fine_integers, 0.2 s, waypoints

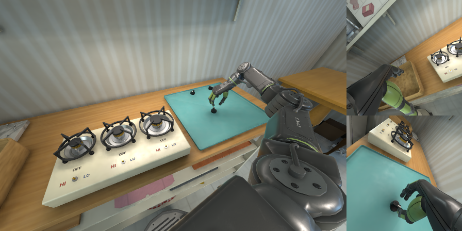R 437 -569 931, -1 0 -100, 48 87 0, 28, tips 15 25 124, 24 68 125, 7 68 125, -10 40 66, -22 39 60. L 303 387 1289, 0 0 -100, -100 0 0, 96, tips 15 12 123, 21 -106 124, 4 -106 125, -13 -107 122, -28 -104 102. Base. Head -32 43. Camera 91 -44 1362, 62 -38 -68, -52 -85 0
43653,-56923,93124,-7837,-30339,-29,2758,1497,2540,12384,2385,6810,12516,656,6786,12492,-1024,4019,6616,-2159,3884,5961,30332,38658,128932,22212,-22211,-3,9600,1503,1197,12309,2111,-10565,12424,395,-10618,12530,-1256,-10691,12154,-2814,-10438,10222,0,0,0,-5503,7502

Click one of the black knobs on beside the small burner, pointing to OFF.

43684,-56889,93157,-7856,-30335,14,2756,1495,2551,12384,2382,6807,12518,663,6873,12488,-1028,4019,6631,-2064,3859,5905,30317,38657,128936,22212,-22208,-3,9600,1502,1197,12309,2111,-10564,12424,395,-10618,12530,-1256,-10691,12154,-2814,-10437,10222,2,-11,0,-5499,7501
